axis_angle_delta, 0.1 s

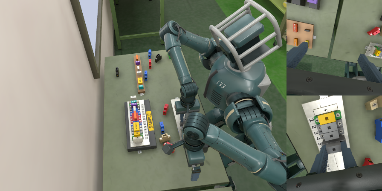R 268 71 72, 0 0 -100, 100 1 0, 29. L 338 401 279, 0 -1 -100, -1 -100 1, 110. Base. Camera 481 772 1028, -1 -68 -73, -99 9 -7

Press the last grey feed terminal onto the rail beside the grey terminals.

right position: 0.0 0.4 -0.3; gripper: 1.9
left position: 0.0 0.0 0.0
base: 0.0 0.0 0.0
